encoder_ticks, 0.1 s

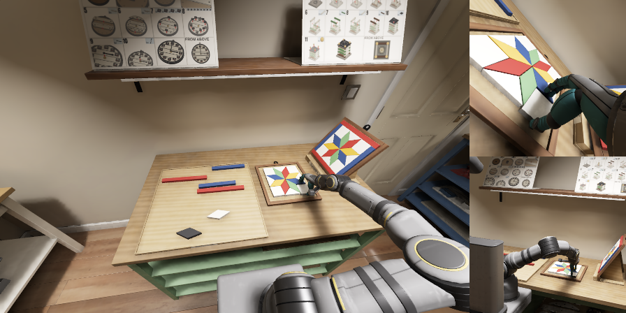R joints 98 57 71 106 -52 22 -12, 478 -260 32, 12 0 -99, 99 2 12, 59, tips 13 3 104, 20 75 106, 6 75 105. Torso joints 513. Base. Camera 24 147 646, 76 -10 -64, -12 -99 0
3158,2698,2859,3252,1461,2304,1914,59,13,3,104,20,75,106,6,75,105,513,0,0,2048

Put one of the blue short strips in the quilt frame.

3146,2698,2856,3243,1461,2305,1918,59,13,4,104,20,75,106,6,75,105,513,0,0,2048
